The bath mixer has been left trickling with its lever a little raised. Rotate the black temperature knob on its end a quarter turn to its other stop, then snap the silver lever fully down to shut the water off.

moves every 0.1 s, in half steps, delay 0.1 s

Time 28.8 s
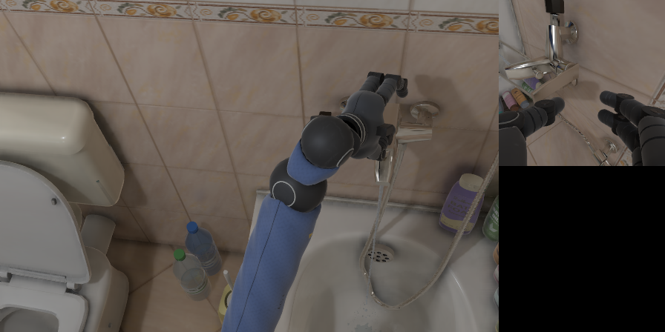C560 R535745413546564561511427568051t500463676i515536678m485536678e455805310

hold
hold
hold
hold
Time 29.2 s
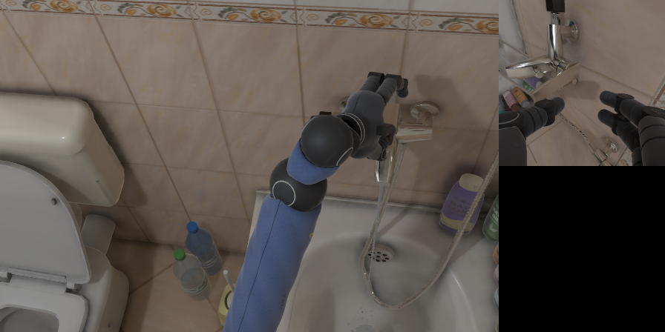C560 R535745413546564561511427568051t500463676i515536678m485536678e455805310

hold
hold
hold
hold
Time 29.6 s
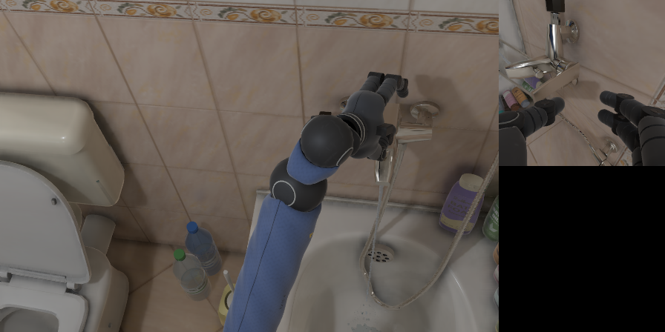C560 R535745413546564561511427568051t500463676i515536678m485536678e455805310

hold
hold
hold
R498520500
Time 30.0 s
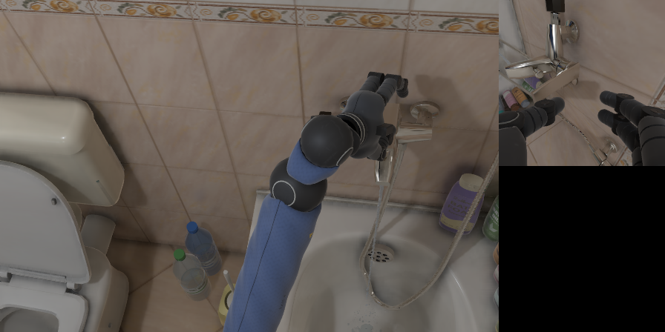C560 R535745413546564561511427568051t500463676i515536678m485536678e455805310

R498542500
R498552502
R498546502
R498532500
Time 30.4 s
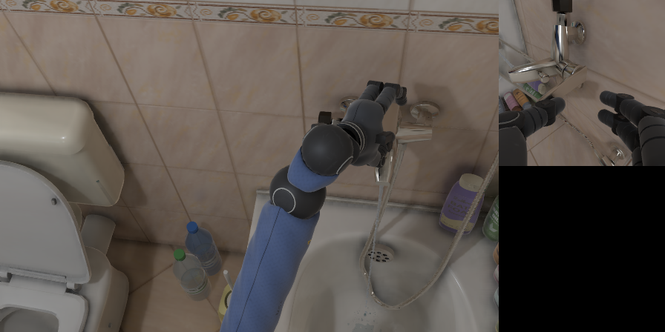C560 R535754413546564561511427568048t500465676i515536678m485536678e450810307

R498516502t500494502
Rt500490503
Rt500487503
Rt500485503
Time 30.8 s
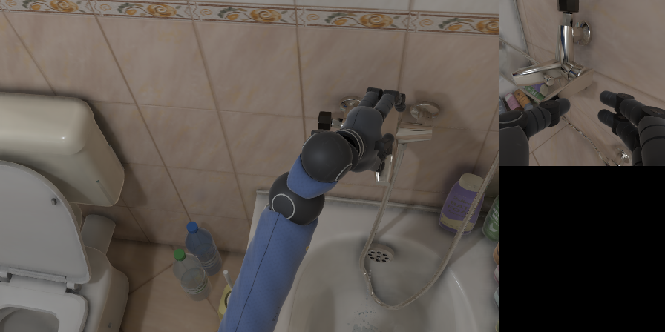C560 R535755413546564561511427568042t500471675i515536678m485536678e450810306

Rt500483503
Rt500482504
Rt500480504
Rt500479504
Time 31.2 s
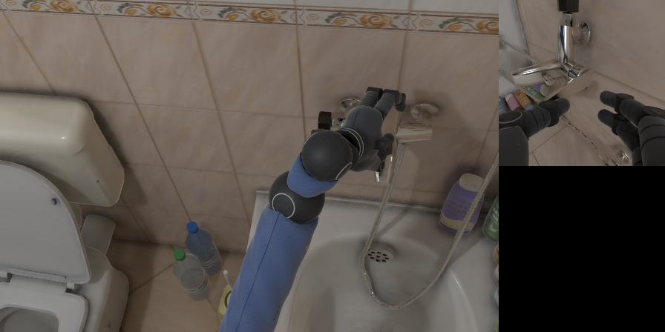C560 R535755413546564561511427568043t500470675i515536678m485536678e451810306

Rt500478503
R498510504t500476503
R496486498t500466501i500509500m500509500
R493454489t500454499i500517500m500517500
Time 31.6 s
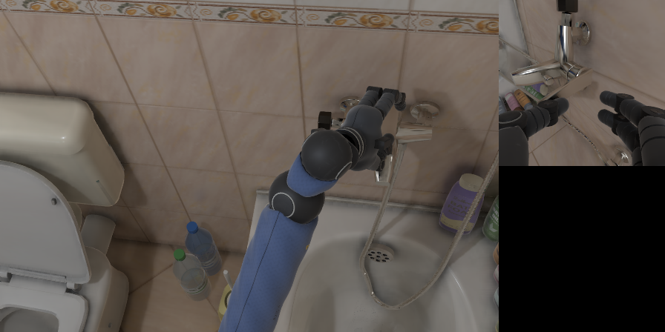C560 R535755413546564561511427568046t500467676i515536678m485536678e451809306

R483432470t500447494i500524500m500524500
R472424449t500448489i500526500m500526500
R465432435t500469493i500527499m500527499
R460442428t500494503i500525500m500524500
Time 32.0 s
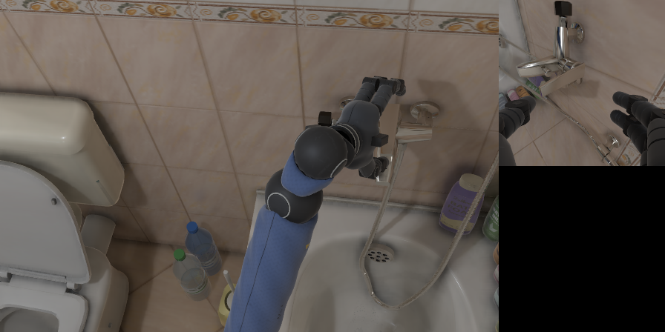C560 R531741404546564561511427568136t500406670i515564679m485564679e457806306

R463460434t500507508i500518500m500518500
R470476449t500509507i500511500m500511500e503504492
R483488474t500503503i500507500m500507500e502502496
R493496493e496500502
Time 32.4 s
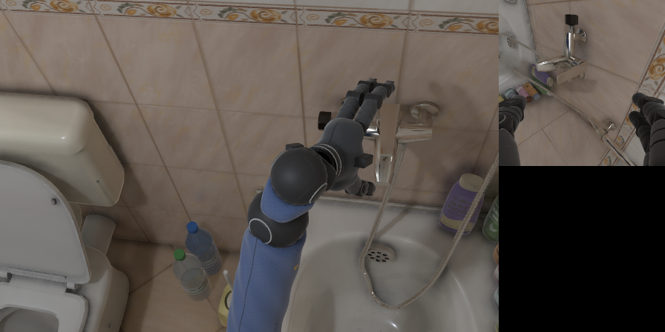C560 R524733391547563562510427567152t500408676i515588678m485588678e459807303

Rm500502500e494500505
hold
Rt500501500
hold
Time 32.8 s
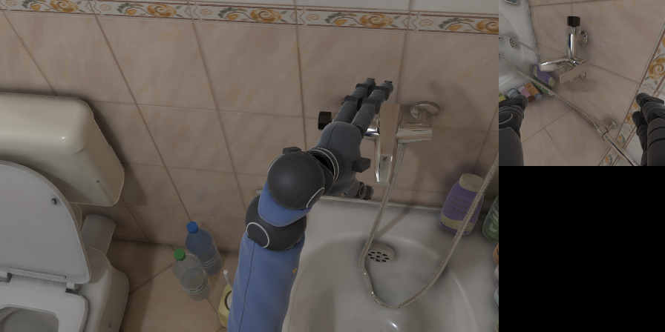C560 R524733391546564561511427568152t500407676i515591678m485591678e460807303

hold
hold
hold
hold
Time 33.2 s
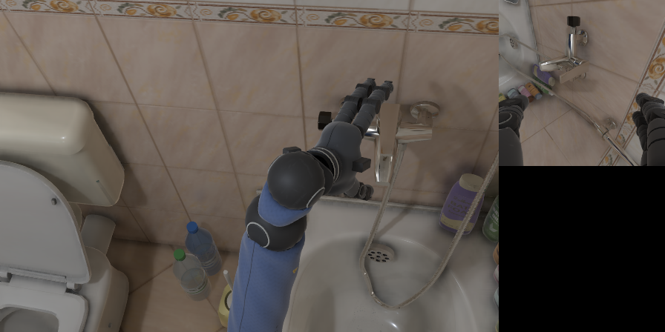C560 R524733391546564561511427568152t500408676i515591678m485591678e460807303

hold
hold
hold
hold
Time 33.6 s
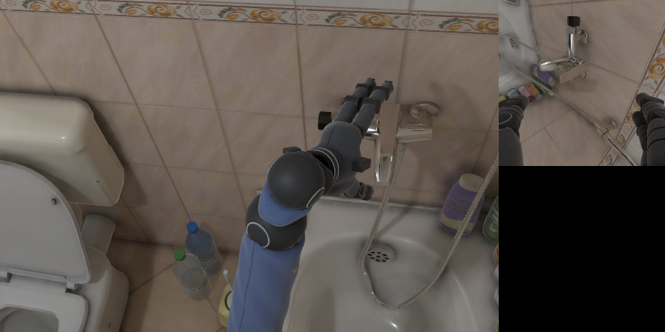C560 R524733391546564561511427568152t500408676i515591678m485591678e460807303

hold
hold
hold
hold
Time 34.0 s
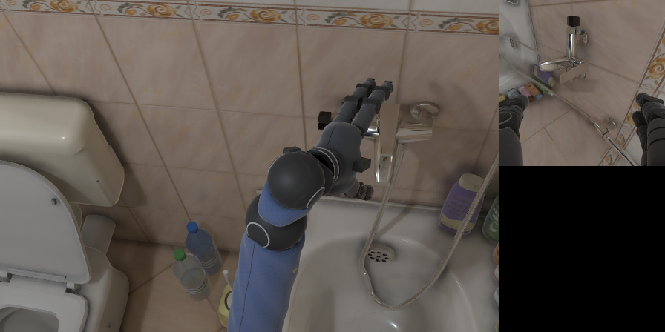C560 R524733391546564561511427568152t500408676i515591678m485591678e460807303

hold
hold
hold
hold
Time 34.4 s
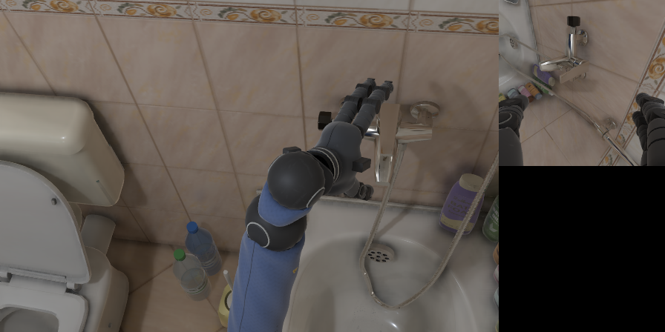C560 R524733391546564561511427568152t500408676i515591678m485591678e460807303

done
